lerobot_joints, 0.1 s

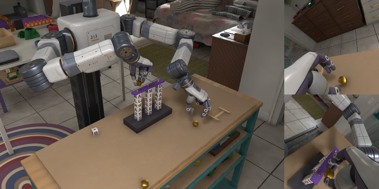R joints 92 38 -74 97 118 -79 -41, 486 -64 1047, 0 0 -100, -21 98 0, 20, tips 15 27 124, 24 61 125, 7 63 125, -10 43 56, -22 42 51. L joints 83 24 -88 83 46 -88 90, 665 118 887, 0 0 -100, -87 -50 0, 40, tips 15 -19 125, 24 -74 125, 7 -75 125, -10 -40 66, -22 -39 60. Torso joints 634. Base. Camera 1189 -668 1564, -63 56 -53, 67 74 -1
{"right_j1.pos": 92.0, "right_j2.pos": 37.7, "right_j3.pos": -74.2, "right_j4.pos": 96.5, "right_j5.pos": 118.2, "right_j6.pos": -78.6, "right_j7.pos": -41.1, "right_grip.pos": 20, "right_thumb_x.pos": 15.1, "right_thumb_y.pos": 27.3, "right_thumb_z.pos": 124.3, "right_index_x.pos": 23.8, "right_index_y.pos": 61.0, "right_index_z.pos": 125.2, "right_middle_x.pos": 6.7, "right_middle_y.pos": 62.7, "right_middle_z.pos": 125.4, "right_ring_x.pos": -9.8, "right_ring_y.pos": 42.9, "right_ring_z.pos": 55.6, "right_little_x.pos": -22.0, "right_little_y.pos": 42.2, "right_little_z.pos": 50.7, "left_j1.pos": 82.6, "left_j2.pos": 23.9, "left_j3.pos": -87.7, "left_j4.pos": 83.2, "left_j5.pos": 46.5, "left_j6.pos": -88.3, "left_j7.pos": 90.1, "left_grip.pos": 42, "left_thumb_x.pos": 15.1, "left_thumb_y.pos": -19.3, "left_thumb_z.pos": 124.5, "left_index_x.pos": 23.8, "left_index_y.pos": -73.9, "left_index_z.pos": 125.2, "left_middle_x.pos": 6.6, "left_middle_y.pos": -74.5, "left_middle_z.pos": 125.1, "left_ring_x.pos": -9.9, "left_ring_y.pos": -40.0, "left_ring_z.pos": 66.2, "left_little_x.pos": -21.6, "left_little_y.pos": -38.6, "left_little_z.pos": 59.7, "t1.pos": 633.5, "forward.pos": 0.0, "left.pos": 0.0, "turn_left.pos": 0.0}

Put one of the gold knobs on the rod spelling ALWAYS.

{"right_j1.pos": 92.0, "right_j2.pos": 37.7, "right_j3.pos": -74.2, "right_j4.pos": 96.5, "right_j5.pos": 118.2, "right_j6.pos": -78.6, "right_j7.pos": -41.2, "right_grip.pos": 5, "right_thumb_x.pos": 17.6, "right_thumb_y.pos": 47.3, "right_thumb_z.pos": 118.3, "right_index_x.pos": 22.0, "right_index_y.pos": 50.9, "right_index_z.pos": 122.3, "right_middle_x.pos": 6.2, "right_middle_y.pos": 52.6, "right_middle_z.pos": 121.2, "right_ring_x.pos": -9.9, "right_ring_y.pos": 42.7, "right_ring_z.pos": 55.6, "right_little_x.pos": -21.5, "right_little_y.pos": 41.7, "right_little_z.pos": 51.3, "left_j1.pos": 82.1, "left_j2.pos": 23.8, "left_j3.pos": -87.9, "left_j4.pos": 83.0, "left_j5.pos": 46.1, "left_j6.pos": -87.9, "left_j7.pos": 90.3, "left_grip.pos": 42, "left_thumb_x.pos": 15.2, "left_thumb_y.pos": -19.1, "left_thumb_z.pos": 124.5, "left_index_x.pos": 23.8, "left_index_y.pos": -74.5, "left_index_z.pos": 125.9, "left_middle_x.pos": 6.5, "left_middle_y.pos": -74.3, "left_middle_z.pos": 125.9, "left_ring_x.pos": -9.9, "left_ring_y.pos": -40.0, "left_ring_z.pos": 66.2, "left_little_x.pos": -21.3, "left_little_y.pos": -38.6, "left_little_z.pos": 59.7, "t1.pos": 633.5, "forward.pos": 0.0, "left.pos": -0.2, "turn_left.pos": 0.0}
